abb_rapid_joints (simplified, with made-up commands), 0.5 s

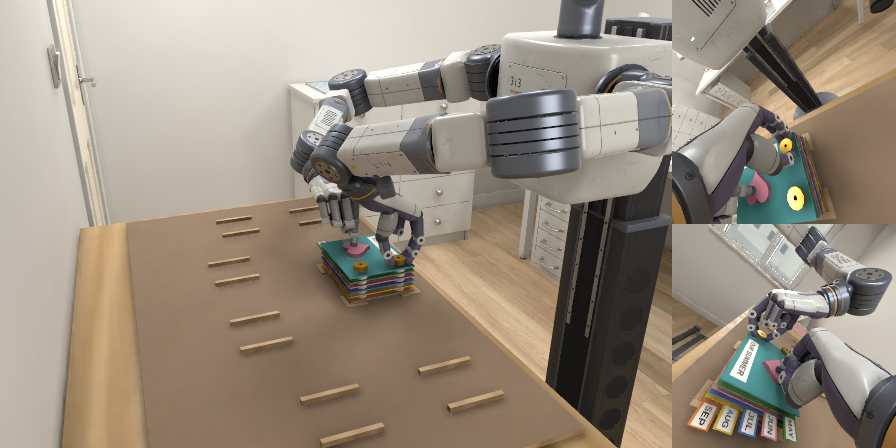R joints 73 51 -91 107 140 -33 -75, 461 -34 77, 0 51 -86, 0 86 51, 0, tips 21 44 81, 17 47 124, 6 43 75, -10 40 66, -22 39 60. L joints 96 23 -108 94 132 -84 -109, 410 52 74, 0 -1 -100, 99 15 0, 17, tips 16 -31 124, 23 -62 125, 7 -63 125, -10 -43 56, -22 -42 51. Torso joints 672. Base. Camera 815 876 518, -31 -87 -39, -94 34 -2
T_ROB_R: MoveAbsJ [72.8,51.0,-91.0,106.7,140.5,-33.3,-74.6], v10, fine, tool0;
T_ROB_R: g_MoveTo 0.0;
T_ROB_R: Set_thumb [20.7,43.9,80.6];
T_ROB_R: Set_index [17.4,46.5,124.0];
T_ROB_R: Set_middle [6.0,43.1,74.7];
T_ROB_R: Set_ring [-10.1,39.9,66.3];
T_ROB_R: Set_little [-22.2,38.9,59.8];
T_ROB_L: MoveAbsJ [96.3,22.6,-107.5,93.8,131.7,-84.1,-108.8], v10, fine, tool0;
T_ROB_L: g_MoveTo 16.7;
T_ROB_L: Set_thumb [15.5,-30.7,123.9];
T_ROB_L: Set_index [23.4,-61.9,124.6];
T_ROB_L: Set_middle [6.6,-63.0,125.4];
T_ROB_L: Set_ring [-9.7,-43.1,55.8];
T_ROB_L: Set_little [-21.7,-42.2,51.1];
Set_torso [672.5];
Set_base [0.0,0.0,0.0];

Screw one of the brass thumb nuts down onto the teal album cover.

T_ROB_R: MoveAbsJ [72.9,51.0,-91.2,106.7,140.4,-33.3,-74.5], v10, fine, tool0;
T_ROB_R: Set_thumb [21.3,44.5,80.8];
T_ROB_R: Set_index [16.3,51.4,125.1];
T_ROB_R: Set_middle [6.3,43.3,75.1];
T_ROB_R: Set_ring [-10.1,39.9,66.2];
T_ROB_R: Set_little [-22.2,39.0,59.8];
T_ROB_L: MoveAbsJ [98.4,9.1,-108.4,95.2,114.8,-104.7,-151.3], v150, fine, tool0;
T_ROB_L: g_MoveTo 2.0;
T_ROB_L: Set_thumb [13.5,-42.7,119.9];
T_ROB_L: Set_index [22.8,-58.7,123.7];
T_ROB_L: Set_middle [5.8,-56.7,123.1];
T_ROB_L: Set_ring [-9.8,-42.8,55.7];
T_ROB_L: Set_little [-21.0,-41.5,51.2];
Set_torso [670.4];
Set_base [0.0,0.1,0.0];
